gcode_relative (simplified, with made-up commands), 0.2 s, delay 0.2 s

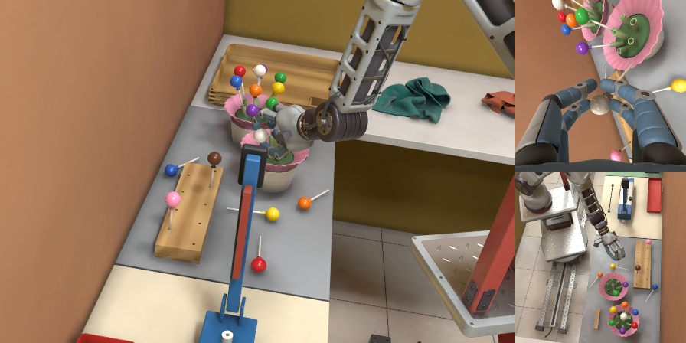R 669 379 218, 78 28 -57, -46 -37 -81, 3, tips 18 -11 144, 18 7 142, -18 20 146, -18 -22 147. Base. Camera -430 751 896, 79 -26 -56, -23 -97 11

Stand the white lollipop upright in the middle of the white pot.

G91 G1 X16.3 Y-12.3 Z12.2 A5.2 B2.6 C-6.0 S2.8
